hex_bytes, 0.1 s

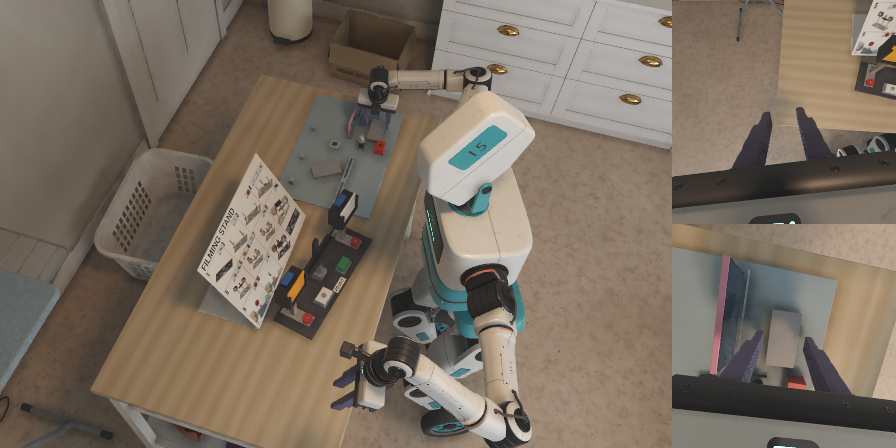R 171 1725 1588, 5 98 19, 97 0 -26, 62. L 29 1399 500, -43 90 4, 11 1 99, 39. Base. Camera 1780, 1 83 56, 100 -2 0

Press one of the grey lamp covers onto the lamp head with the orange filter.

7E37F6862800800800846800800800800800800B2F800800800
